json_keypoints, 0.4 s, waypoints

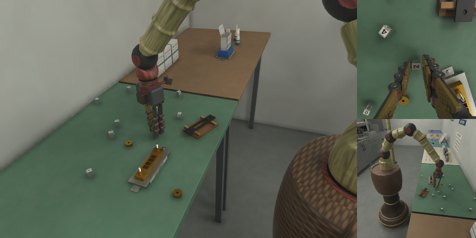R 658 118 41, -1 1 -100, -100 0 1, 24. Base. Camera 5 574 618, 62 -54 -57, -69 -72 -7
{"arm": {"points": [659.2, 116.8, 161.2, 680.3, 117.5, 41.1, 636.5, 117.5, 41.4]}, "base": [0.0, 0.0, 0.000]}

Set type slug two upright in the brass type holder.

{"arm": {"points": [659.0, 116.1, 159.7, 675.8, 116.8, 39.6, 641.0, 116.8, 39.8]}, "base": [0.0, -0.1, 0.000]}
